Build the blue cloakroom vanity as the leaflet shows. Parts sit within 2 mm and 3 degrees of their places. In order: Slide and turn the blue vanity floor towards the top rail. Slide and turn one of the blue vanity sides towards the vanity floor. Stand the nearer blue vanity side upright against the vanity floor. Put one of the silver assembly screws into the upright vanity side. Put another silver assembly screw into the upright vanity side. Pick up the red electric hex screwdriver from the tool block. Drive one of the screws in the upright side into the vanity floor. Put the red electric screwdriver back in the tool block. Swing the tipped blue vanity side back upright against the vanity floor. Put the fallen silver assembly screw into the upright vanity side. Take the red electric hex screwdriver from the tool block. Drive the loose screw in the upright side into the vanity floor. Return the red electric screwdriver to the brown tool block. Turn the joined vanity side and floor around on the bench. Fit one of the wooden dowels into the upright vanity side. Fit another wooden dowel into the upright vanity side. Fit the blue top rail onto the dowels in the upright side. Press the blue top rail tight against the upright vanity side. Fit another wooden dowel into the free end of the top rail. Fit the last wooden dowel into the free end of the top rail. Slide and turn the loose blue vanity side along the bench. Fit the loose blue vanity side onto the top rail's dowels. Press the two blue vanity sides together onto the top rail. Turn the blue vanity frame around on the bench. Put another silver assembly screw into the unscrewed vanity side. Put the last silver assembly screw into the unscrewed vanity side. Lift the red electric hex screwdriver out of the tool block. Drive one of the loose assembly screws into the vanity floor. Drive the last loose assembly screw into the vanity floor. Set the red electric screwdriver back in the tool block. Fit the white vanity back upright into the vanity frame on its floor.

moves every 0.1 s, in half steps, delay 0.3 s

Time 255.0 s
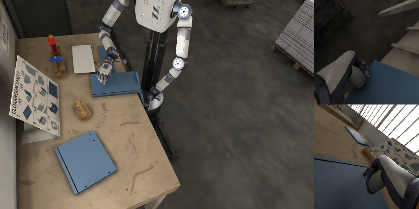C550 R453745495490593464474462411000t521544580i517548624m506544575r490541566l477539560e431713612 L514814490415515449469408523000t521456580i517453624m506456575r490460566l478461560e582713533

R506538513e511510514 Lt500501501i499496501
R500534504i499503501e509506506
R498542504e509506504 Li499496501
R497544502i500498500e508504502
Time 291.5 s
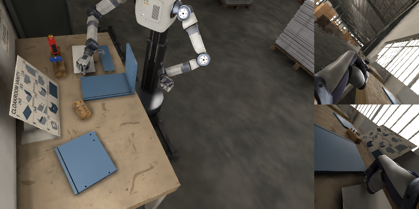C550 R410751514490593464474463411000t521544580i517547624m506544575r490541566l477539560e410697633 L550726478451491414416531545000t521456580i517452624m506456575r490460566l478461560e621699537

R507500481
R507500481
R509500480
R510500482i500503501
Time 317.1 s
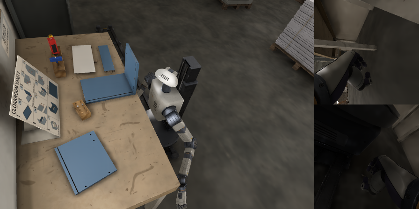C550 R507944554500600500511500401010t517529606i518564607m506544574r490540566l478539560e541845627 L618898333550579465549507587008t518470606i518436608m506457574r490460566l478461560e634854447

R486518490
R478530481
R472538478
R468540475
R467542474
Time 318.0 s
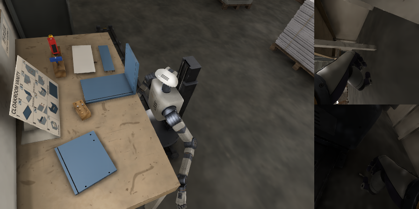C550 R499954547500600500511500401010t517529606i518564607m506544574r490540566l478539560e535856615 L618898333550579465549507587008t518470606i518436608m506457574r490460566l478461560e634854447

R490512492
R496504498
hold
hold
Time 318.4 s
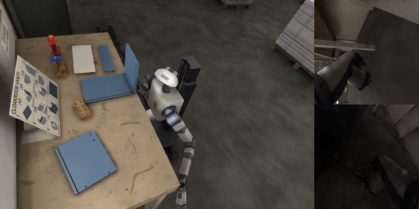C550 R494961544500600500511500401010t517529606i518564607m506544574r490540566l478539560e532860609 L618898333550579465549507587008t518470606i518436608m506457574r490460566l478461560e634854447

R500508500
R499518498
R498528497
R498532497
R497530499500498500500
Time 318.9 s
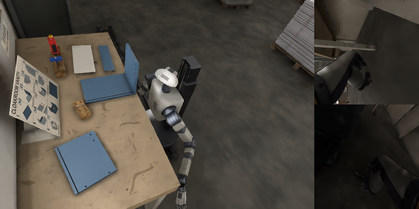C550 R493962544500600500511500401010t517529606i518564607m506544574r490540566l478539560e532860608 L618898333550579465549507587008t518470606i518436608m506457574r490460566l478461560e634854447

R497526499
R497520499
R499516498
R500512500
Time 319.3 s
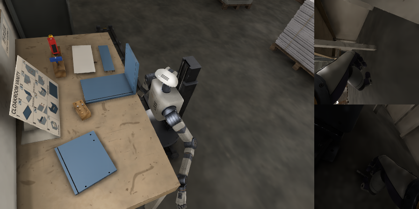C550 R493968543500600500512500401010t517529606i518564607m506544574r490540566l478539560e531863603 L618898333550579465549507587008t518470606i518436608m506457574r490460566l478461560e634854447

R500510500
hold
R501508502i499501502
Rt500500501
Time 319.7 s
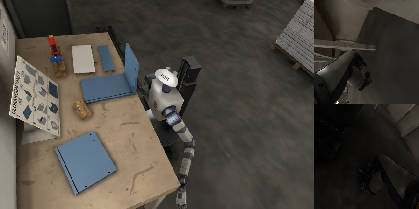C550 R493970543500600500512500401010t517529606i518564607m506544574r490540566l478539560e531864602 L618898333550579465549507587008t518470606i518436608m506457574r490460566l478461560e634854447

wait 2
Rt500505501i500496502
Ri500496501
Rt500505500
Ri500495501
hold
Rt500499500
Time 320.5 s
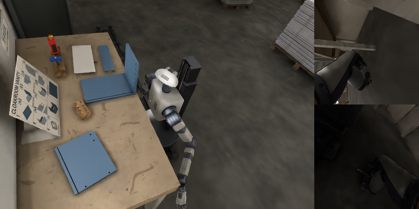C550 R493970543500600500512500401007t517531607i518563607m506544574r490540566l478539560e531864602 L618899333550579465549507587008t518470606i518436608m506457574r490460566l478461560e634854447

Rt500497500i500495500
hold
hold
hold
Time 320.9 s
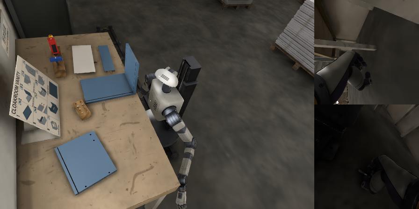C550 R493970542500600499512499401004t517533606i518560607m506544574r490540566l478539560e531864601 L618899333550579465549507587008t518470606i518436608m506457574r490460566l478461560e634854447

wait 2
Rt500501500i500499500r500500499
Rt501503499i501497499m500500497r500500497l501500498
hold
Rm500500497r500500497l501500497
Rt500502500m500500497r500500497l501500497
Rt500501500i500496500m500500497r500500497
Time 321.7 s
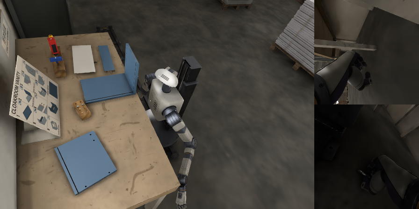C550 R493970542500600499512499401004t518533605i518560607m506544572r490540565l479539559e531864601 L618898333550579465549507587008t518470606i518436608m506457574r490460566l478461560e634854447

Rm500500497r500500497l500500498
Rt500501500m500500497r500500497l500500498
Ri501496500m500500497r500501498l500501498
R501504509
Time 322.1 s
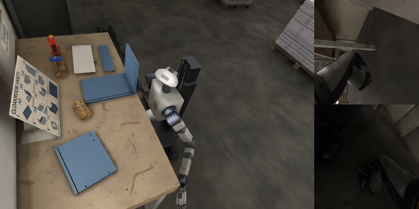C550 R493970542500600499512499401002t518534605i518560607m506544569r491540561l479539555e531864601 L618898333550579465549507587008t518470606i518436608m506457574r490460566l478461560e634854447

R501500509m500501498r499501499l500501499
R502494506t500501499i500496499r499501499l500501499
R499488503t500502499i500497499
R498484501i500497500r500501499
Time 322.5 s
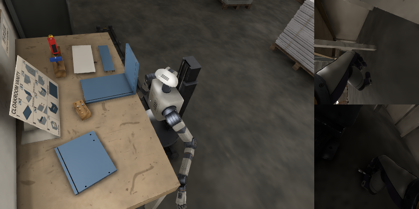C550 R493970542500600499512499401001t518535605i519558607m506544565r491541559l479540553e531864602 L618898333550579465549507587008t518470606i518436608m506457574r490460566l478461560e634854447

R500490500t500501502i500499502m500499509r500499507l500498506
Rt499503502i500497502m500499510r500499508l500498507
Ri500497501r500499507
R500500500t499504501 L500500500
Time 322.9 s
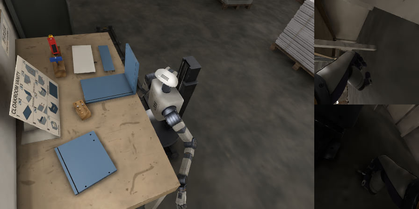C550 R493968543500600500512500401000t518537604i519554606m506545564r490542558l479541553e531863604 L618898333550579465549507587008t518470606i518436608m506457574r490460566l478461560e634854447

Rt500504500
Rt501501499i501498499
Rt501502498i501496498m500500498r500500498l501501498
Rm500500497r500500497
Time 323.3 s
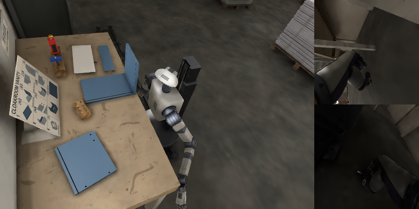C550 R493968543500600500512500401000t517540607i519552608m506543574r490540566l478539559e531863604 L618898333550579465549507587008t518470606i518436608m506457574r490460566l478461560e634854447

Rm500500497r500500497l501500497
Rm500500497r500500497l500500498
R500498500r500501498l500500498
R500490500m500500498r500501498l500501499
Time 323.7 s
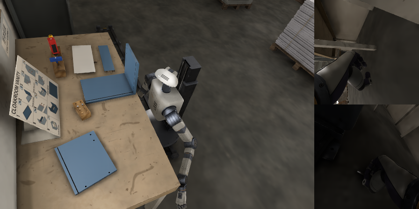C550 R493968543500600500512500401000t518540606i520551608m506544571r490540564l479540557e531863604 L618898333550579465549507587008t518470606i518436608m506457574r490460566l478461560e634854447

R500484500
R500482500t500502499i500498499
R500484500
hold
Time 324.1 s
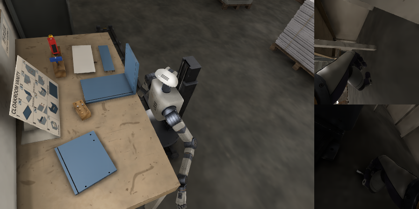C550 R493967543500600500512500401000t518540606i520551608m506544569r490541561l479540555e531862605 L618898333550579465549507587008t518470606i518436608m506457574r490460566l478461560e634854447

hold
Rt500501499
hold
Ri500499499
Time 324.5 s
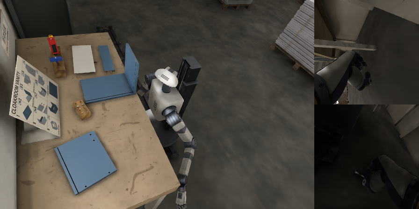C550 R493964543500600500512500401000t517540606i519551608m506544568r490541561l479540555e531861607 L618898333550579465549507587008t518470606i518436608m506457574r490460566l478461560e634854447

Rt500500499i500501499m500500501r500500501
R500502500500498500500t500495500i499507500m500500502r500500502l500499502
Rt500491501i499512500m500499504r500499505l500498503
R501502502500496500500m500499504l500499504
R503502501t500495500i499506500m500500502r500500502l500500502
R501502502500496500500m500501502r500500501
R501502502500496500500
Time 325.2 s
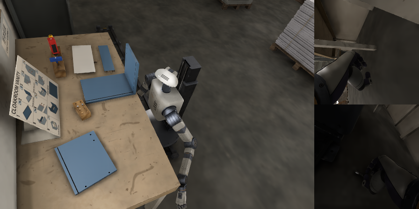C550 R493964543500600500513500401003t517533606i518560608m506543572r490540565l478539558e531861606 L618898333550579465549507587008t518470606i518436608m506457574r490460566l478461560e634854447

R501502502500496500500l501500501
R501506502
R500508500500498500500t500501500
R500512500
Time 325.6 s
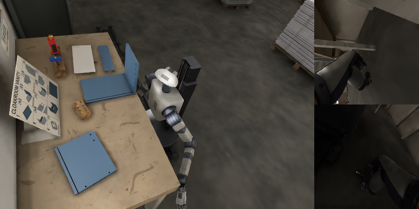C550 R493965543500600500516500401009t517530606i518564608m507544574r490540566l478539559e530861606 L618898333550579465549507587008t518470606i518436608m506457574r490460566l478461560e634854447

R502516499
R502520499
R502518499
R500512500
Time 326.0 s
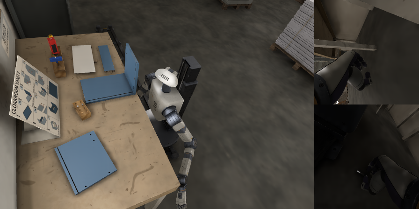C550 R493967544500600500517500401008t517531606i518564608m507544574r490540566l479539560e530862605 L618898333550579465549507587008t518470606i518436608m506457574r490460566l478461560e634854447

R500508500
hold
hold
Rt500503500i500497500
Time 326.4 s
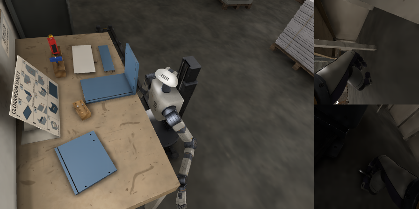C550 R494970543500600500517500401008t517531606i518564608m507544574r490540566l479539560e530864602 L618898333550579465549507587008t518470606i518436608m506457574r490460566l478461560e634854447

Rt500504500i500496500
hold
Rt500503500i500496500
Ri500496500
Ri500496500
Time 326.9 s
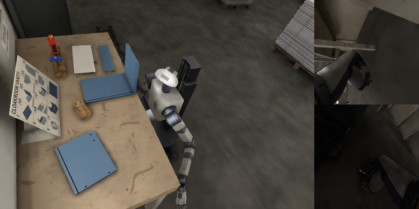C550 R494970543500600500517500401004t517534606i518561608m507544574r490540566l479539560e530864602 L618898333550579465549507587008t518470606i518436608m506457574r490460566l478461560e634854447

Rt500497500i500496500
Ri500496500
Ri500496500
Ri500496500
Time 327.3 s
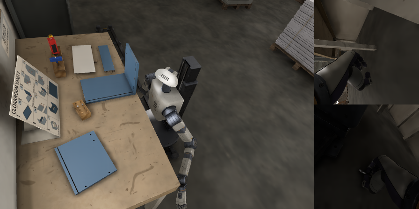C550 R494970543500600500517500401000t517536606i518558608m507544574r490540566l479539560e530864602 L618898333550579465549507587008t518470606i518436608m506457574r490460566l478461560e634854447

Rt500501499i500499499
Rt501504499i501497498m500500498r500501498l500500498
Rt501506498i501497497m500500497r500500497l500500497
Rm500500497
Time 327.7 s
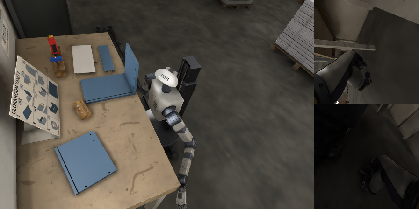C550 R494970543500600500517500401001t517533606i519554608m507544574r490540566l479539560e530864602 L618898333550579465549507587008t518470606i518436608m506457574r490460566l478461560e634854447

Ri500497499m500500497r500500497l501500497
Ri500496499m500500497r500500497
Rm500500497r500500497l501501498
Ri501496498m500500497r500500497l500500498
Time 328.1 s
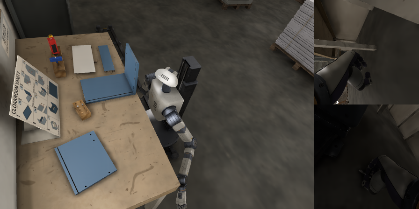C550 R494970544500600500517500401000t518536605i519554607m507544571r490540563l479539557e530864602 L618898333550579465549507587008t518470606i518436608m506457574r490460566l478461560e634854447

Rt500504499i501496498m500500497l500500498
Rm500500497r500500497l500500498
hold
R500498500m500501498r499501498l500501498
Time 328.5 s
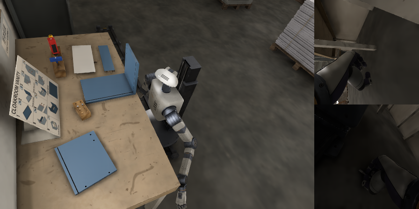C550 R494970543500600500517500401000t518536605i519553607m507544567r491540560l479540554e530864602 L618898333550579465549507587008t518470606i518436608m506457574r490460566l478461560e634854447

R500492500
R500488500
R500484500i500495497m500500499r500502499l500501499
R500482500
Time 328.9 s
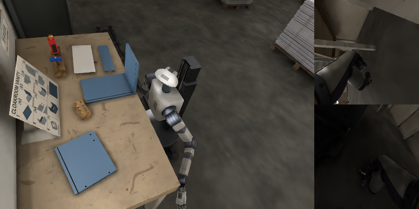C550 R493970543500600500517500401000t518537606i519553608m507544564r490540557l479540552e530863603 L618898333550579465549507587008t518470606i518436608m506457574r490460566l478461560e634854447

R501482502
R500482500
R500482500
R498482501
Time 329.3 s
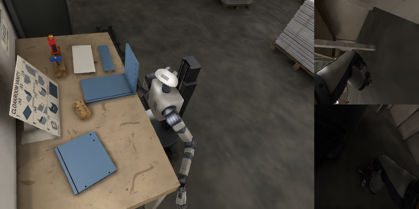C550 R493966543500600500517500401000t518536606i519553608m507545563r490542556l478541551e530862606 L618898333550579465549507587008t518470606i518436608m506457574r490460566l478461560e634854447

R500484500
R500488500
R500492500
hold
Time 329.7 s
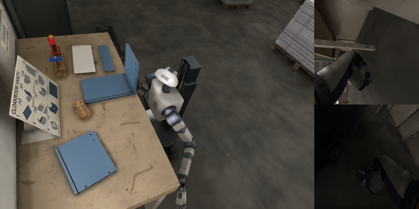C550 R493963544500600500517500401000t518536606i519553608m507545563r490542556l478541551e530860608 L618898333550579465549507587008t518470606i518436608m506457574r490460566l478461560e634854447

hold
hold
R506486501
R512472504
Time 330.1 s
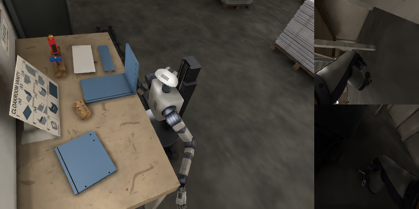C550 R493961544500600500517500401000t518536606i519553608m507545563r490542556l478541551e530860609 L618898333550579465549507587008t518470606i518436608m506457574r490460566l478461560e634854447

R518454510
R522444512
R526440519
R530444526
R534448535
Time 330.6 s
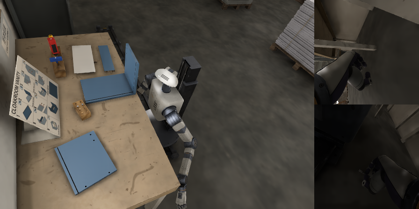C550 R496955545500600500517500401000t518536606i519553608m507545563r490542556l478541551e532855616 L618898333550579465549507587008t518470606i518436608m506457574r490460566l478461560e634854447

R535454537
R530462533
R522474524
R511486514
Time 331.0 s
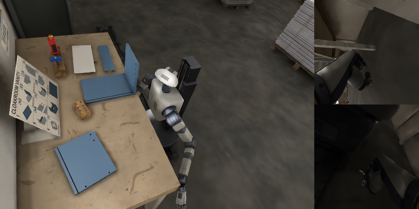C550 R502944550500600500517500401000t518536606i519553608m507545563r490542556l478541551e536846626 L618898333550579465550507587008t518470606i518436608m506457574r490460566l478461560e634854447

hold
hold
hold
R500498500 L500498500
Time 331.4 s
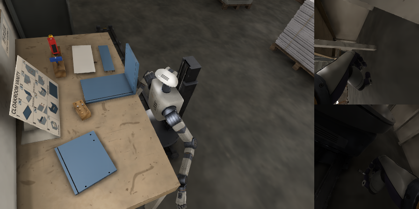C550 R506939555500600500517500401000t518536606i519553608m507545563r490542556l478541551e537841630 L618898333550579465549507587008t518470606i518436608m506457574r490460566l478461560e634854447

R500494500 L500494500
R500488500e503490498 L500488500e500486500
R500480500e503480498 L500480500e498478501
R500474500e502472496 L500472500e498470501
R500468500e499468498 L500468500e500466500
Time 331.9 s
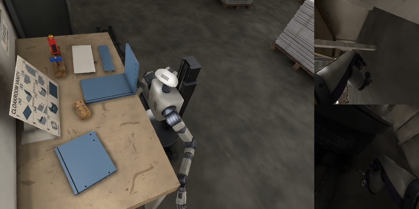C550 R506938555500600500517500401000t518536606i519553608m507545563r490542556l478541551e537840630 L618897333550579465549507587008t518470606i518436608m506457574r490460566l478461560e634853447

R500460500e500460500 L500460500e500460500
R500454500e500454500 L500454500e500456500
R500448500e499450503 L500448500e502452499
R500444500e499450503 L500446500e504452500
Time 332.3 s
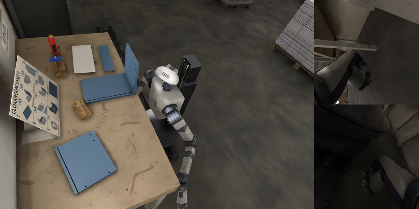C550 R506931555500600500517500401000t518536606i519553608m507545563r490542556l478541551e537834630 L618890333550579465550507587008t518470606i518436608m506457574r490460566l478461560e634846447

R500448500e499452503 L500448500e504454500
R500454500e500456500 L500454500e500456500
R500458500e499456498 L500456500e500456500
R500458500e499458498 L500458500e498456501
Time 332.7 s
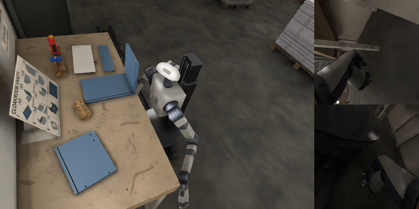C550 R506920555500600500517500401000t518536606i519553608m507545563r490542556l478541551e537824631 L618880333550579465549507587008t518470606i518436608m506457574r490460566l478461560e635837447

R500456500e500456500 L500458500e500456500
R500454500e500456500 L500456500e500456500
R500458500e500458500 L500456500e500456500
R500456500e500456500 L500454500e500456500
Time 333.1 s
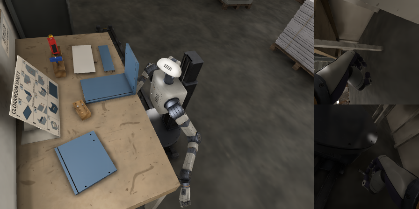C550 R506911555500600500517500401000t518536606i519553608m507545563r490542556l478541551e537815631 L618871333550579465549507587008t518470606i518436608m506457574r490460566l478461560e635828447

R500456500e500456500 L500456500e500456500
R500456500e500456500 L500458500e500456500
R500456500i501494497r500501500e500456500 L500456500e500456500
R500456500e500456500 L500456500e500456500
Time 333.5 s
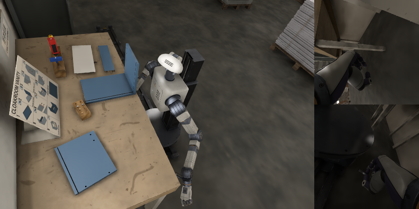C550 R506902555500600500517500401000t518536606i519553608m507545563r490542556l478541551e537806631 L618862333550579465549507587008t518470606i518436608m506457574r490460566l478461560e635819447

R500456500e500456500 L500456500e500456500
R500458500e499458498 L500458500e500456500
R500458500e499458498 L500458500e500456500
R500458500e499458498 L500458500e498456501
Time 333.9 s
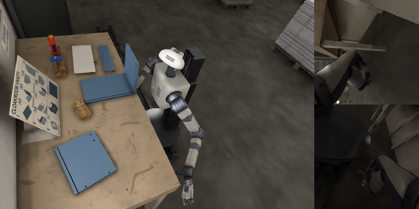C550 R506893555500600500517500401000t518536606i519552608m507545563r490543556l478541551e537797631 L618853333550579465549507587008t518470606i518436608m506457574r490460566l478461560e635810447

R500454500e500454500 L500454500e500456500
R500454500e500456500 L500454500e500456500
R500456500e500456500 L500456500e500456500
R500458500e499458498 L500458500e500456500
